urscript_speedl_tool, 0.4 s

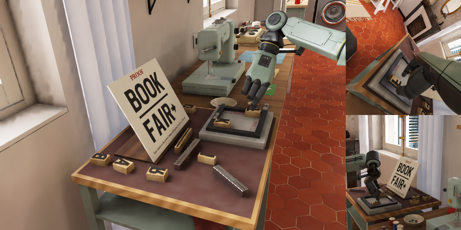R 251 403 889, -23 96 18, -40 8 -91, 19, tips 20 30 148, 20 83 149, 8 53 86, -13 49 79. Base. Camera 484, -3 44 90, 100 6 0

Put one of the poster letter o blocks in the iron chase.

speedl(in_tool([-0.114, -0.010, -0.001, 0.05, -0.03, 0.57]), a=5)
rq_move(173)
set_thumb([0.000, -0.030, 0.001])
set_index([-0.003, 0.031, 0.000])
set_middle([0.001, 0.000, 0.004])
set_ring([0.000, 0.000, 0.000])
set_base([0.000, 0.000, 0.000])
